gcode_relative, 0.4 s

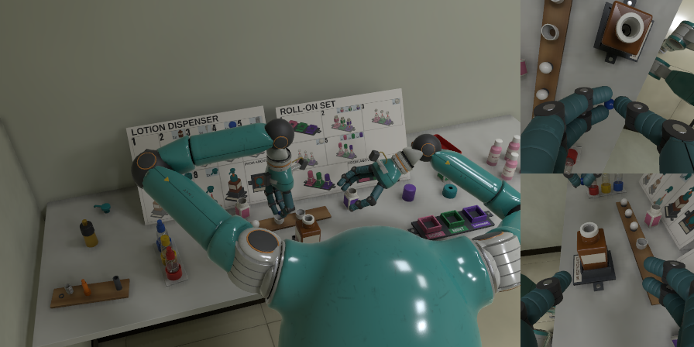R 423 -8 170, -12 82 -56, 99 16 1, 73, tips 0 -46 145, 12 45 147, -12 44 147. L 356 181 186, 0 -1 -100, -86 -51 1, 2, tips 0 15 145, 12 -3 145, -12 -5 146. Base. Camera -577 200 1058, 78 2 -63, 1 -100 -3

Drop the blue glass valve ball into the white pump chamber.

T1 G91 G1 X0.0 Y0.0 Z0.0 A0.0 B0.0 C0.0 S74.1
T2 G91 G1 X19.2 Y-69.3 Z-5.2 A0.0 B0.0 C0.0 S0.0
